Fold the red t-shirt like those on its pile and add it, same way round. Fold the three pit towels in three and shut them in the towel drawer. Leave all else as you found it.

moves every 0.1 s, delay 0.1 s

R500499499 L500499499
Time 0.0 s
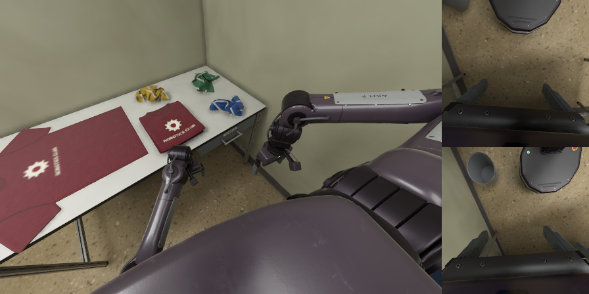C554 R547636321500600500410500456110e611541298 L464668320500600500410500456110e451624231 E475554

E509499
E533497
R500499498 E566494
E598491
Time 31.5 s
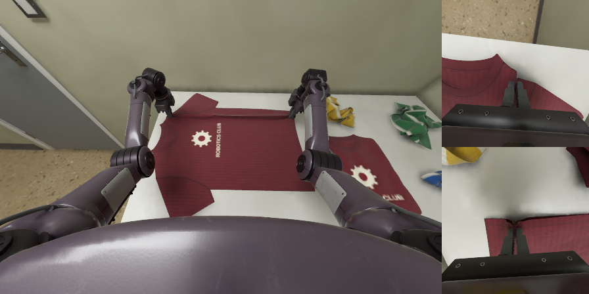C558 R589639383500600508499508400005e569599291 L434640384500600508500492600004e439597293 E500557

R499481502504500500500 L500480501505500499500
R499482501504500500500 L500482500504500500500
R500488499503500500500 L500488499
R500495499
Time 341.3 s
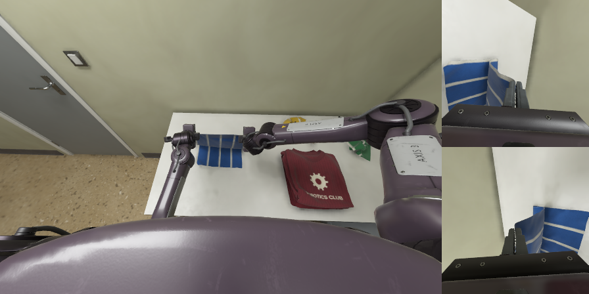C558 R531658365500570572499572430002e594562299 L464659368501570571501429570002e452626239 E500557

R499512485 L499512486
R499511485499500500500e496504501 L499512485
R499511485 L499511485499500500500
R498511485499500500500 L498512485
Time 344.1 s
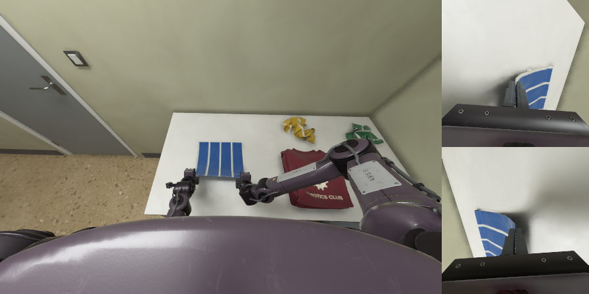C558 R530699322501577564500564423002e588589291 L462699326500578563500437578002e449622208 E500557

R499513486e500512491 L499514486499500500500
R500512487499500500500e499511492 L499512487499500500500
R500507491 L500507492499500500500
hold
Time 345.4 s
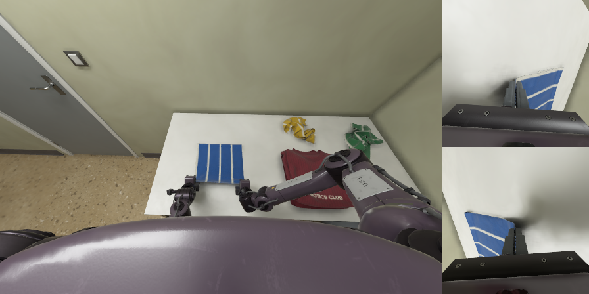C558 R530705317500579562500562421002e587594289 L462705321500579562500438579002e449621207 E500557

hold
R500500498 L499501498
R500503497500500501500 L500504498
R500504497e502505495 L500504498
Re503504495
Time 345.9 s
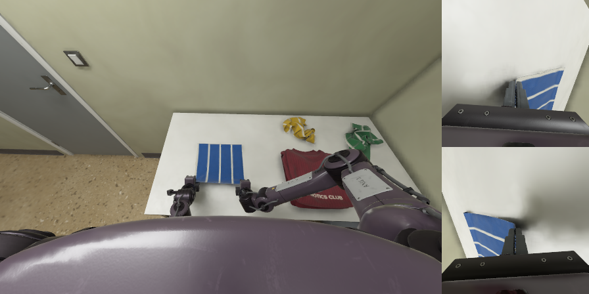C558 R530707316500579562499562421002e588595288 L462706321500579562500438579002e449621208 E500557

hold
hold
L499500499
hold
hold
L499500499
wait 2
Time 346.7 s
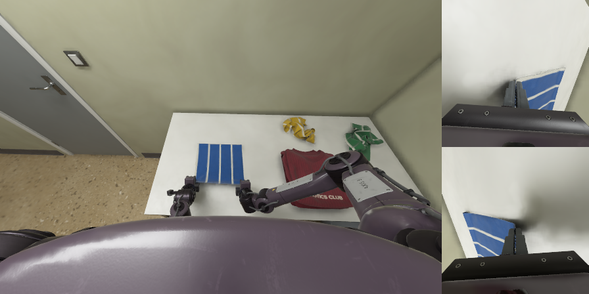C558 R530707316500579562499562421002e588595287 L462707321500579562500438579002e449621208 E500557

hold
R500499498500500500512 L499499498500500500512
R500498497500500500526 L499498497500500500526
R500497496 L500497496
R500497496 L500497496
R500497496 L500497496e503499497
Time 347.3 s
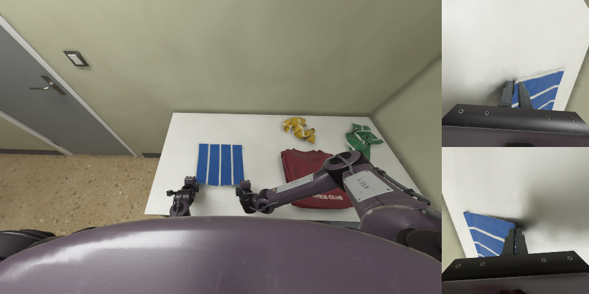C558 R530706315500579562499562421012e588595288 L462706319500579562500438579025e449621206 E500557

R500496496 L500496496e503498496
R499488494 L500488494e501496492
R499480491 L500480491e499494487
R500473489 L499474489e498492483
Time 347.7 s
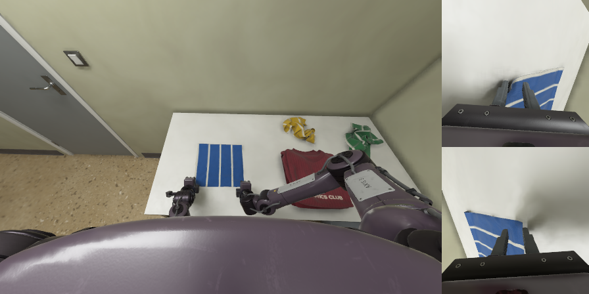C558 R530702313500579562499562421028e590592288 L462702317500579562500438579028e449619202 E500557

R500471488 L499472488e499492483
R499482492 L499481492
R499494497
hold
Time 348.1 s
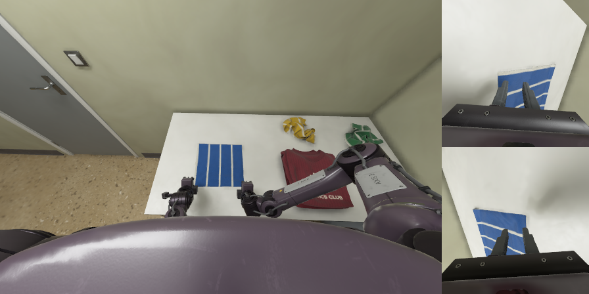C557 R530693310500579562499562421028e593588290 L462693314500579562500438579028e449616198 E500557

hold
hold
hold
L500499498
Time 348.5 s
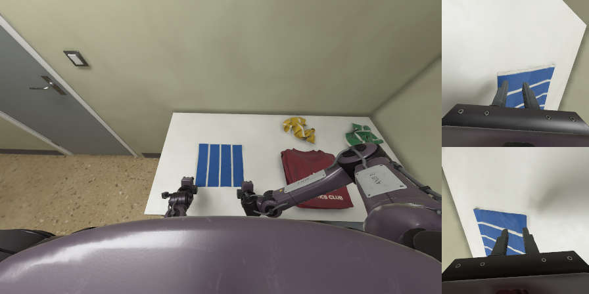C558 R530693309500579562499562421028e593588289 L462693314500579561500439579028e449616197 E500557

hold
hold
hold
R498497511494500500503 L502496510494500500503
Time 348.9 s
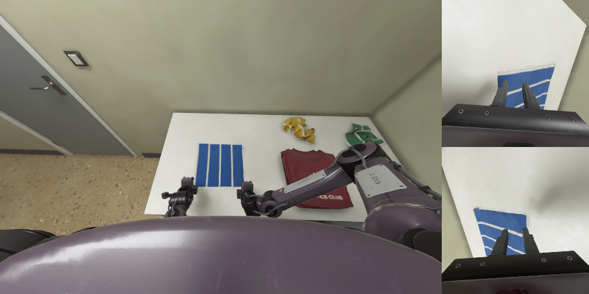C558 R530693310500579562499562421028e593588290 L462693314500579562500438579028e449616197 E500557

R497493522488500500506 L504493520488500500506
R501492527485500499500 L505491524486500500500
R502492528485500499508 L505491524485500500508
R501491528485500500500 L504491525485500500500
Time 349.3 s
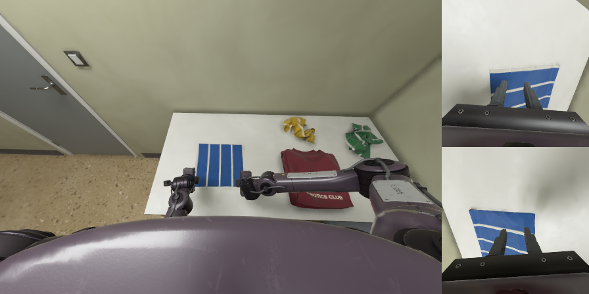C558 R529690319500588547500547412036e601591281 L463690323500588547500453588036e450621208 E500557

R499491527485500500500 L502492525485500500500
R498494527485500499500 L501494527486500500500
R499496529485500499500 L502495529486500500500
R499496529486500500500 L502496529486500500500
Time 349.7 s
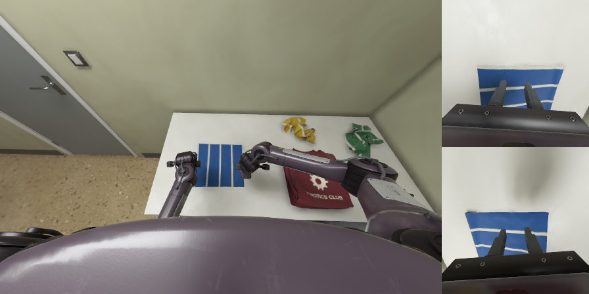C558 R529688332500597526500526403036e596595282 L465688334500596527501473596036e450626229 E500557

R500496529486500500500 L502496530486500500500
R500496529486500500500 L502495529486500500500
R499495528487500500500 L502495528487500500500
R499496517492500500500 L501496517492500500500
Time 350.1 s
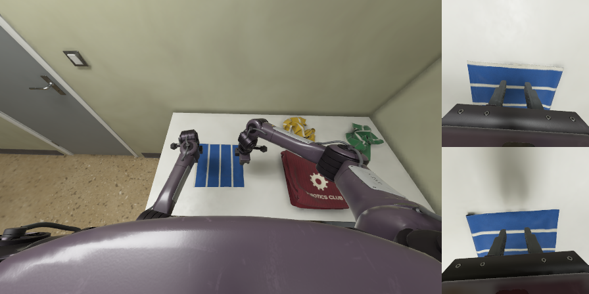C558 R529686346500600502500502400036e577592294 L466686349500600502500498600036e452621259 E500557

hold
R501498497500500499500
L500498497
hold
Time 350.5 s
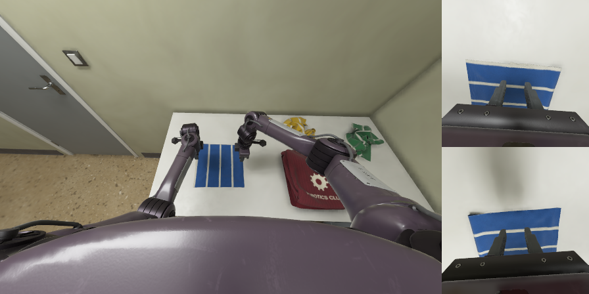C558 R529686348501600499500499400036e574591296 L466685350500600500500500600036e453620262 E500557

hold
hold
R500500500 L499500500
R500500500 L499499500
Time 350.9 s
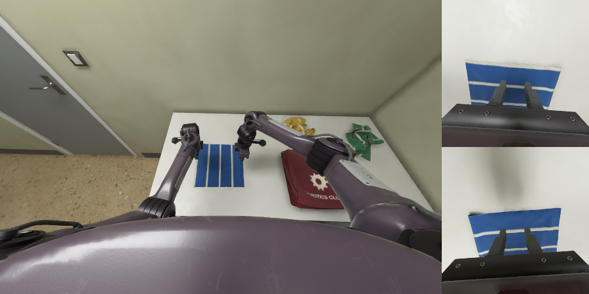C558 R529686348501600499500499400036e574591295 L466686351500600500500500600036e453620262 E500557

hold
hold
hold
hold
R500503499e497501502 L500503499e503501505
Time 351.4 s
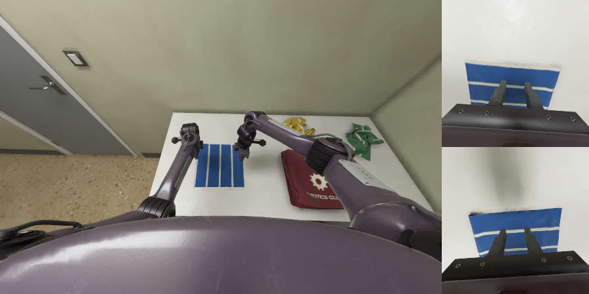C558 R529686348501600500500500400036e574591296 L466686351500600500500500600036e453620262 E500557

R500510498e497509502 L500511499e503508505
R500517498e496517501 L499518499e501516504
R499523499e495521501 L499523499e501518504
R499523499e495521501 L499523499e502518504
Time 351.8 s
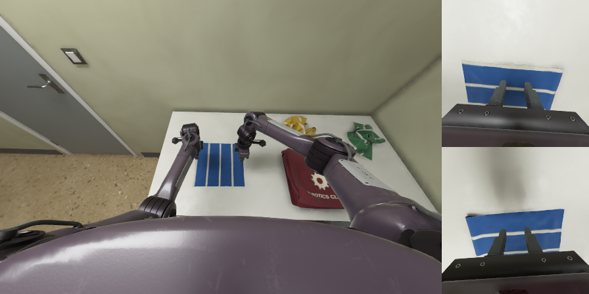C558 R529687348501600500500500400036e573592296 L466687351500600500500500600036e453621263 E500557

R500520499e496520501 L500521499e502518504
R500518499e497520501 L500518499e501518504
R500516498e498519501 L500515499e500519503
R500510498e500514502 L500509499e499516503
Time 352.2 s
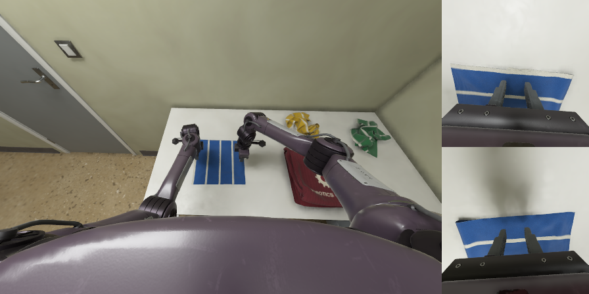C558 R529688348501600499500499400036e573592296 L466687351500600500501500600036e454621263 E500557

R500502499
hold
hold
hold
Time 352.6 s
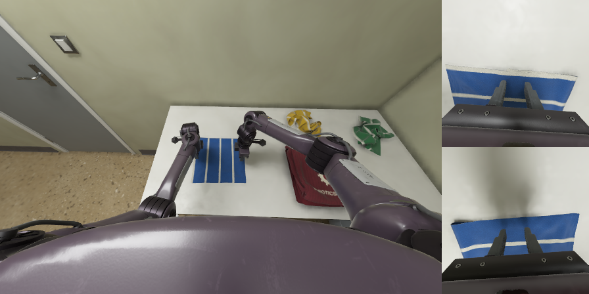C558 R529686348501600500499500400036e574590296 L466686351500600500500500600036e453620262 E500557

hold
R500503499 L499503498
R500507499 L499507497
R500508499 L499509497
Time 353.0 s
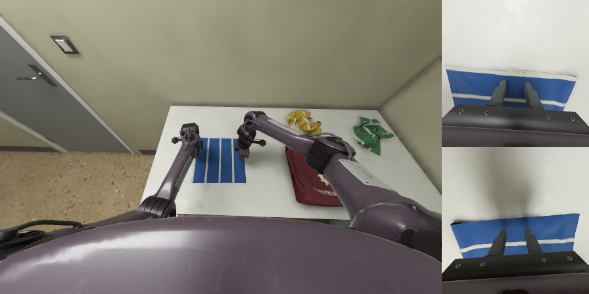C558 R529687348501600499500499400036e573591296 L466687351500600500500500600036e454620262 E500557

R500507499501501501500 L499509497
R500507498 L499508497
R501507498 L499507497
R500504498 L500504498
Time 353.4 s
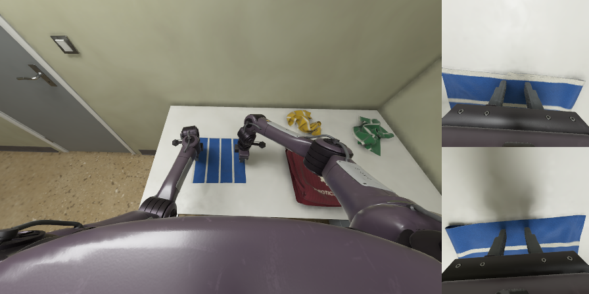C558 R529691348500600500499500400036e573592295 L465691350500600500501500600036e454620262 E500557

L500501499499500500500
hold
hold
R500499499
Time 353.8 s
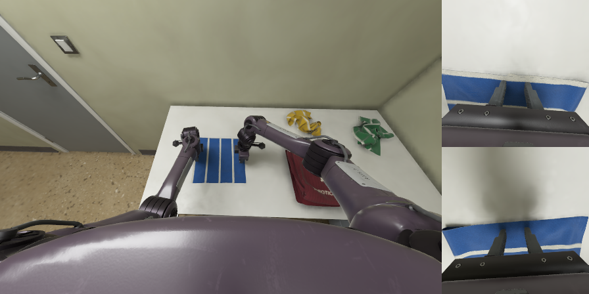C558 R529692348500600500499500400036e572592295 L465692350500600499501501600036e454620263 E500557

hold
L500499497
L500498497
hold
hold
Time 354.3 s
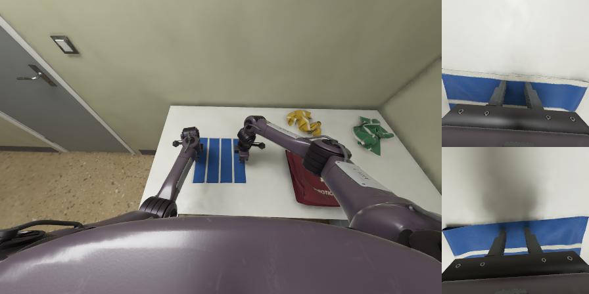C558 R529692348500600500499500400036e572592295 L465691350500600499501501600036e454620262 E500557

hold
R500500499 L499500499
L499502499
R500500498 L500503499
R500500498 L500503498
R500501499 L500504498
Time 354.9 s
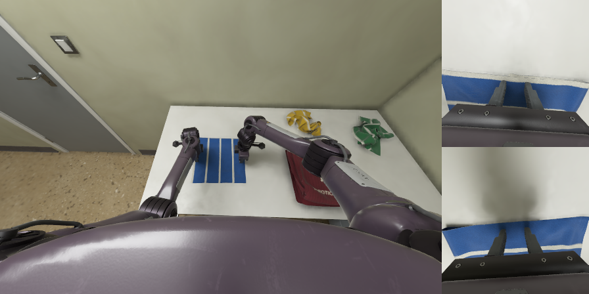C558 R529692348500600500499500400036e572592295 L465692350500600499501501600036e454620262 E500557

L500506498
R500501499500500500490 L500506498500500500490
R500501500500500500490 L500505498500500500490
R500502500500500500490 L500504498500500500490
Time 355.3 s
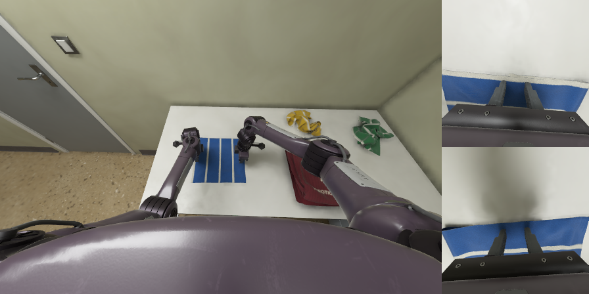C558 R529693349500600500499500400036e571592296 L465693351500600500500500600036e454620264 E500557

hold
hold
R500501499
R500501499500500500490 L499504498500500499490
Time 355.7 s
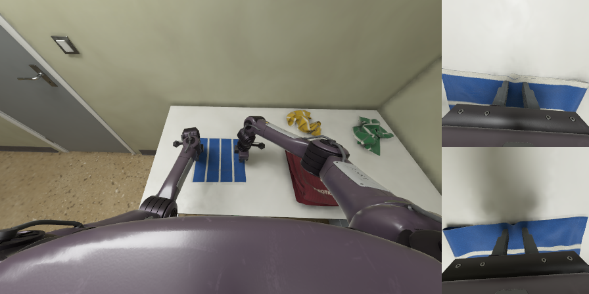C558 R529693349500600500499500400026e571592296 L465693350500600500500500600027e454620263 E500557

R500501499500500500490 L499504498500500499490
R501502499
hold
R501502498500500500494 L499504499500500500492
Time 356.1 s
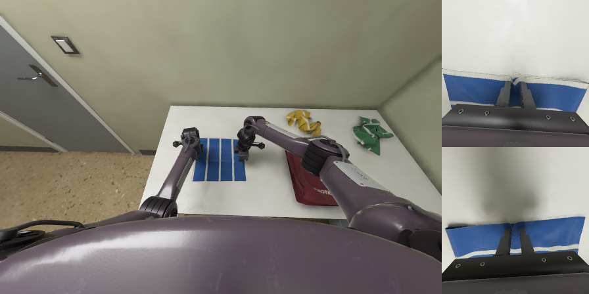C558 R529693349500600500499500400017e571592296 L465693350500600500500500600018e454620263 E500557

hold
hold
L499504498
L499504498500500500494
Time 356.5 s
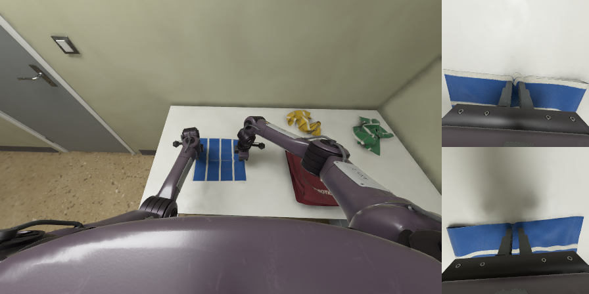C558 R529693349499600500499500400012e571592296 L465693350500600500500500600011e454620263 E500557

hold
L499504499500500500508
hold
hold
hold
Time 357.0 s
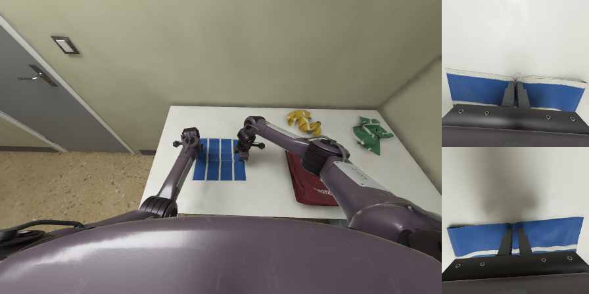C558 R529693349499600500499500400012e571592296 L466693350500600500501500600004e454620263 E500557

hold
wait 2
R500502499500500500494 L499504497500500500494
R500502499500500500494 L499504497500500500494
R501502499500500500494 L499504497499500500494
